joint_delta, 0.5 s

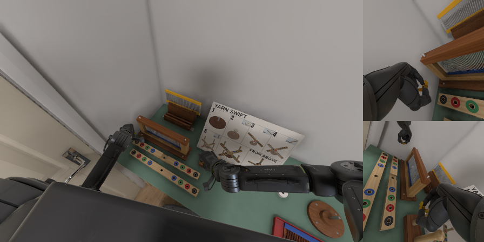R joints 57 39 -114 120 -6 -54 84, 358 -35 149, 11 8 -99, 79 59 14, 3, tips 14 27 90, 15 48 92, 5 37 58, -8 35 52, -18 33 47. L joints -14 24 0 109 -6 -55 41, 442 348 137, 15 8 -99, -89 -41 -17, 2, tips 14 -27 91, 15 -48 92, 6 -37 59, -8 -35 52, -18 -33 47. Torso joints 923. Base. Head 12 54. Camera 124 16 784, 57 12 -81, 21 -98 0

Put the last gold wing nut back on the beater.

R601337568388747444451497t500501500i500498499m500500500r500500500l499500499 L728585427378731398348498t500498499i500503499m500500500r500500500l500500500 B500500500
